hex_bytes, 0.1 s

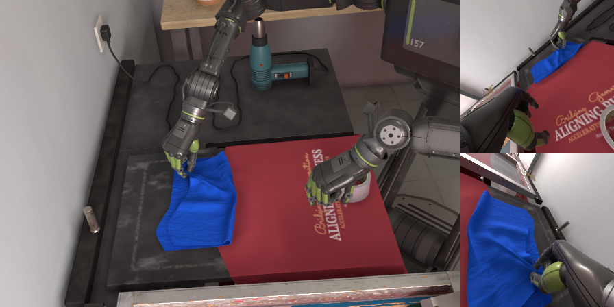R -190 928 982, -3 100 -4, -63 -5 -78, 0, tips 16 38 123, 16 57 124, 7 45 63, -10 43 56, -22 42 51. L 139 833 769, -3 100 0, 100 3 4, 32, tips 15 -14 124, 15 -80 126, 6 -43 74, -10 -40 66, -22 -39 59. Camera 946, -6 66 74, 100 8 0

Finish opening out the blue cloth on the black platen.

8298207D38017C57F0FF3800800800800800800800800800800800800800800800800800800800800800AA1800800800800800800800800800800800800800800800
